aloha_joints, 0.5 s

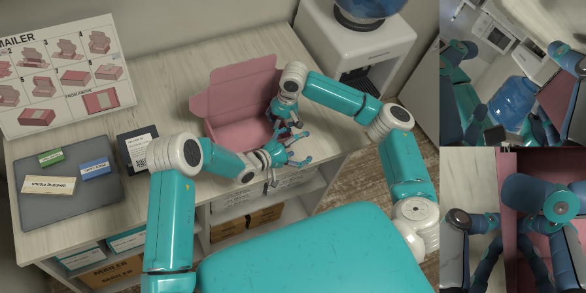R joints 68 44 -50 86 78 -100 6, 520 -209 892, -1 4 -100, 71 70 3, 19, tips 0 -20 120, 12 0 119, 0 13 119, -19 0 120. L joints 114 8 -125 93 128 42 -13, 409 -213 932, 19 -96 -21, 5 22 -97, 92, tips 0 53 123, 53 0 123, 0 -53 123, -52 0 123. Torso joints 391. Base. Camera -70 240 1901, 48 -20 -85, -35 -94 2
[1.989, 0.132, -2.177, 1.623, 2.234, 0.737, -0.228, 0.73, 0.000, 0.053, 0.123, 0.053, 0.000, 0.123, 0.000, -0.053, 0.123, -0.052, 0.000, 0.123, 1.181, 0.761, -0.871, 1.505, 1.356, -1.746, 0.108, 0.15, 0.000, -0.020, 0.120, 0.012, 0.000, 0.119, 0.000, 0.013, 0.119, -0.019, 0.000, 0.120, 0.391, 0.000, 0.000, 0.000]

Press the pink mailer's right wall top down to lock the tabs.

[1.969, 0.130, -2.175, 1.608, 2.210, 0.703, -0.180, 0.74, 0.000, 0.053, 0.123, 0.053, 0.000, 0.123, 0.000, -0.053, 0.123, -0.055, 0.000, 0.124, 1.181, 0.759, -0.870, 1.498, 1.357, -1.743, 0.103, 0.37, 0.000, -0.030, 0.123, 0.029, 0.000, 0.123, 0.000, 0.029, 0.123, -0.030, 0.000, 0.122, 0.391, 0.000, 0.000, 0.000]
